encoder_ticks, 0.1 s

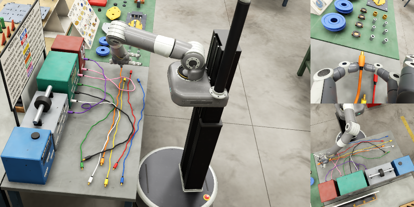R joints 9 75 -41 102 37 -3 122, 398 -532 72, -9 -66 -74, -99 -2 14, 10, tips 0 -20 157, 30 121 160, 0 14 160, -30 126 156. Torso joints 920. Base. Camera 465 1417 1490, -13 -73 -67, -99 8 9
2155,2906,1580,3208,2469,2015,3432,10,0,-20,157,30,121,160,0,14,160,-30,126,156,920,0,0,2048

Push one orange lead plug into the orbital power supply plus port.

2122,2822,1576,3294,2447,1960,3417,0,0,-4,148,30,126,156,0,-13,142,-30,126,156,920,0,0,2048
